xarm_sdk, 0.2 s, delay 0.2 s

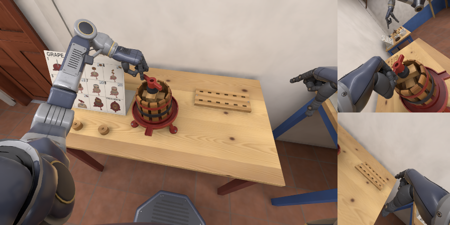R 472 -336 352, 17 4 -98, 96 21 17, 72, tips 16 -12 123, 16 105 124, 6 44 74, -10 40 66, -21 39 59. L 547 204 274, 2 -29 -96, -10 95 -29, 0, tips 21 -44 80, 18 -46 124, 6 -43 75, -10 -40 66, -22 -38 60. Base. Head 10 55. Camera 105 12 692, 56 10 -82, 17 -98 0
right.set_servo_cartesian([472.1, -335.5, 351.9, 170.0, 0.0, 102.4])
right.set_gripper_position(633)
right.move_thumb(15.5, -12.5, 122.6)
right.move_index(15.5, 104.5, 124.1)
right.move_middle(6.0, 43.5, 74.0)
right.move_ring(-9.7, 40.4, 66.2)
right.move_little(-21.4, 39.1, 59.3)
left.set_servo_cartesian([547.0, 204.1, 274.0, -162.9, -0.4, -174.2])
left.set_gripper_position(0)
left.move_thumb(21.4, -44.1, 80.4)
left.move_index(17.5, -45.9, 123.9)
left.move_middle(6.1, -43.2, 74.6)
left.move_ring(-10.1, -40.2, 66.2)
left.move_little(-22.1, -38.4, 59.8)
base.move(0.0, 0.0, 0.0)
head.move(10.0, 55.0)

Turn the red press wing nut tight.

right.set_servo_cartesian([471.8, -335.6, 352.1, 170.0, 0.0, 102.4])
right.set_gripper_position(637)
right.move_thumb(15.6, -12.7, 122.9)
right.move_index(15.7, 106.8, 123.6)
right.move_middle(6.1, 43.5, 73.7)
right.move_ring(-9.8, 39.7, 65.5)
right.move_little(-21.2, 39.2, 58.9)
left.set_servo_cartesian([574.7, 161.1, 272.9, -163.1, -0.1, -174.0])
left.move_thumb(22.0, -45.0, 80.6)
left.move_index(16.9, -46.4, 124.0)
left.move_middle(6.1, -43.2, 74.5)
left.move_ring(-10.1, -40.3, 65.7)
left.move_little(-22.1, -38.4, 59.7)
